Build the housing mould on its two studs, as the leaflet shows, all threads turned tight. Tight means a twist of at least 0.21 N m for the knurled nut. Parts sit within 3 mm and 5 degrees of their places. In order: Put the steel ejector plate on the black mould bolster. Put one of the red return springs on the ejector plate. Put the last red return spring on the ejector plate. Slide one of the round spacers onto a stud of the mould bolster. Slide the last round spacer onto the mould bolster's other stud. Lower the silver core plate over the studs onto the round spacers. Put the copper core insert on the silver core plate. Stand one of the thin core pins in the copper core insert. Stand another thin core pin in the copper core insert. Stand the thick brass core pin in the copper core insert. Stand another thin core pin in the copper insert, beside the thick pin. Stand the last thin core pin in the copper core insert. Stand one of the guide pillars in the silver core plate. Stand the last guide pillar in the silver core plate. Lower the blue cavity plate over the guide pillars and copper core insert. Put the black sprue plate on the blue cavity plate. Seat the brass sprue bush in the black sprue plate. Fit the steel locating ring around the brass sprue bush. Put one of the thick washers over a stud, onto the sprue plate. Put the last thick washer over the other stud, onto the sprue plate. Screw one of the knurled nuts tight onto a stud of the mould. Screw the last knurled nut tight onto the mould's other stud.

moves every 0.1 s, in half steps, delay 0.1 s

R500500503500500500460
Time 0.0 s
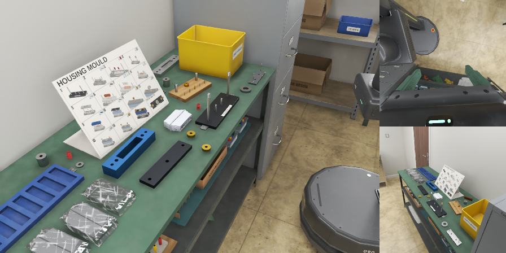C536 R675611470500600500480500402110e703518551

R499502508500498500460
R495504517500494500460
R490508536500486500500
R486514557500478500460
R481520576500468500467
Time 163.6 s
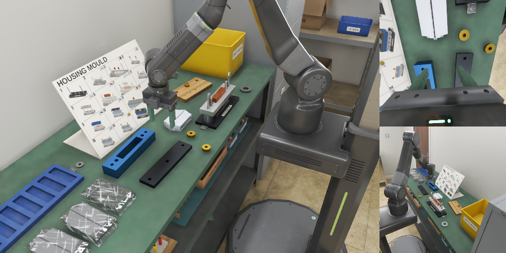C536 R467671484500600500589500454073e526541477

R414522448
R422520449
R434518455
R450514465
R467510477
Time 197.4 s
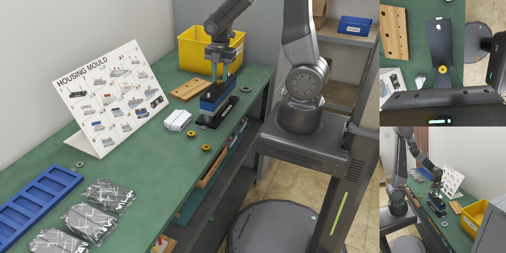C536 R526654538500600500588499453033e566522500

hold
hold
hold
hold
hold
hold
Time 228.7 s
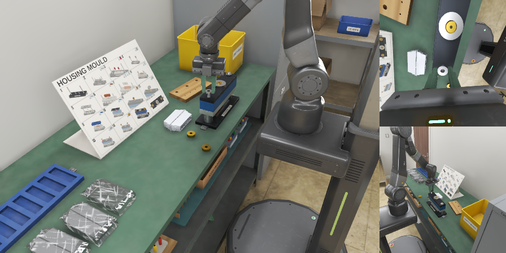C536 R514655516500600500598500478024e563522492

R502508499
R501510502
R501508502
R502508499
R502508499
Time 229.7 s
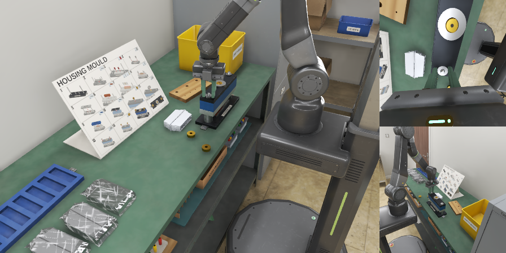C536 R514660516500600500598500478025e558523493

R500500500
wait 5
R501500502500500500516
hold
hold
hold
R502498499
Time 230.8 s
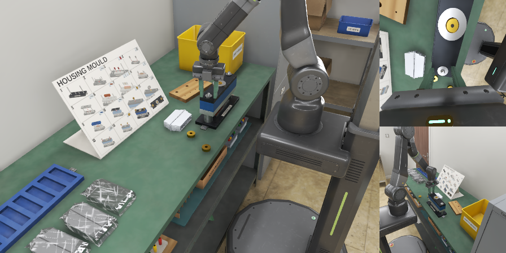C536 R514660516500600500598500478040e558523493

R502490499
R502478499500500500506
R500470484
R498470466
R498492438500498500500
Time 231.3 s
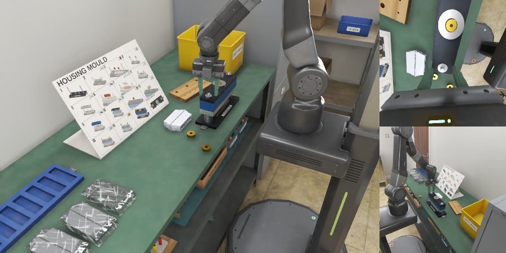C536 R514655514500600500598500478046e564521491

R496522417500496500500
R492548412498486501500
R490566416497476500500
R492576422497470500500
R495580425498470501500
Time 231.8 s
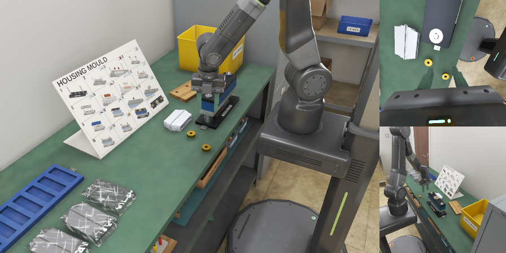C536 R512666492500600500600500491046e551526481

R495574432498480501500
R496562440
R497544454500498500500
R501526472
R502512486
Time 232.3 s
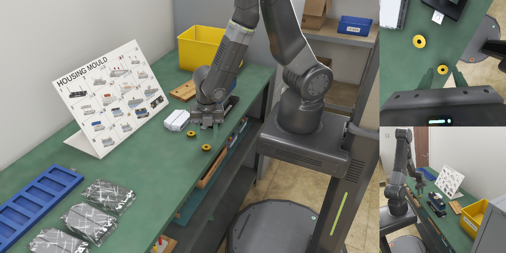C536 R511682476500600501600500503046e536535468

hold
R501500502
hold
hold
hold
R501506502
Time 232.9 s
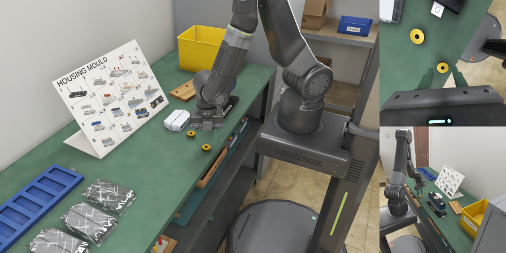C536 R511683475500600500600500503046e536536467

R501514502
R501522502
R501528502
R501524502
R501514502
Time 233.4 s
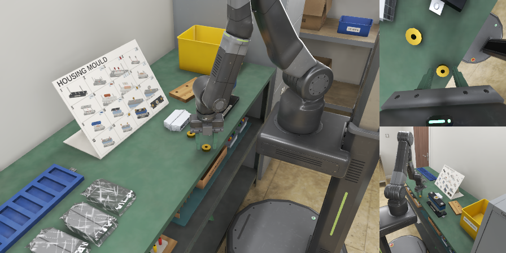C536 R510689475500600500600500503046e530541465

R503506500
hold
hold
R501498502498500501460
R501498502498500501460
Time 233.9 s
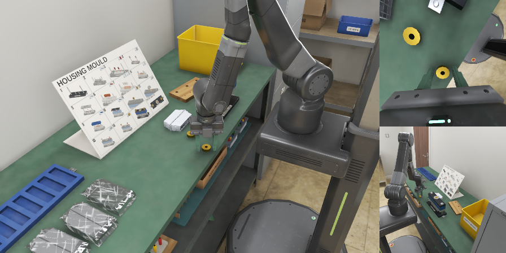C536 R511690475500600500600500503046e529541465

R501500502500500500460
hold
R501498502500500500460
R501498502500500500490
R503498500500500500490
R503498500500498500490
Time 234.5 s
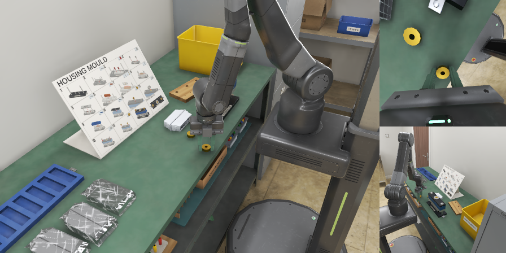C536 R510690475500600500600500503031e529541465

R501496502
R501490502
R501480504
R504464515500496500500
R507448528500488500500
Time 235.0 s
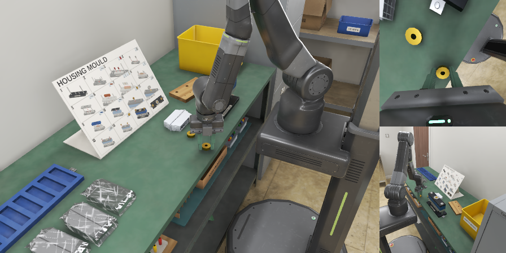C536 R510687476500600500600500505031e533538467

R507438538500478500500
R506436543500470500500
R506440543500468500500
R506444541500466500500
R505448539500466500500
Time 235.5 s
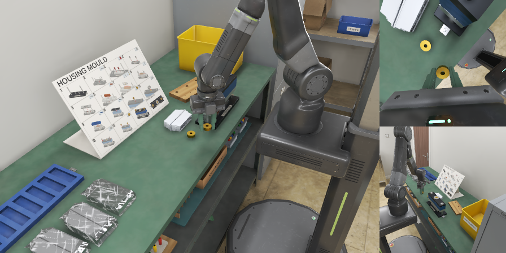C536 R512671486500600499596500529031e550527479

R505450542500466500500
R506450546500466500500
R505452549501466502500
R506458553501468502500
R508464559500468500500
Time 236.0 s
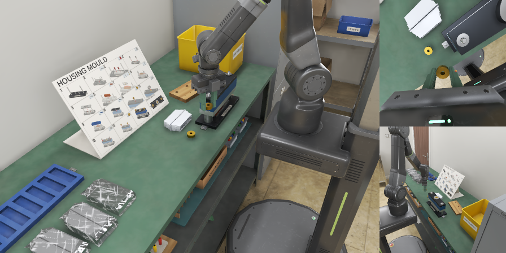C536 R513657499499600499581501558031e564521487

R508476562502472499500
R507490558502476499500
R505500542
R505504526500496500500
hold
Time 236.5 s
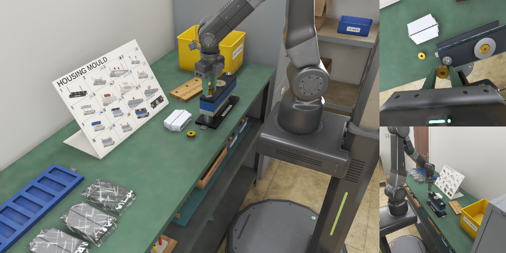C536 R515653513500600499568500573031e566521491

R502500503
R500500500
hold
hold
hold
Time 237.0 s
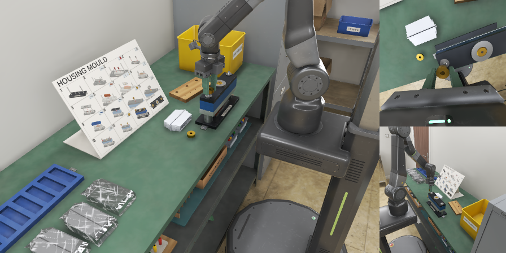C536 R515654514500600499568500573031e565521491

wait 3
R501498507501500502500
R498500514
R498502514
R497504510502500499500
hold
hold
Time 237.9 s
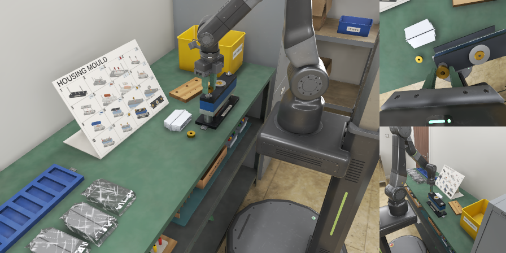C536 R514654516500600500568500573031e564522492

hold
R503500500
R500504500
R500508500
R500508500
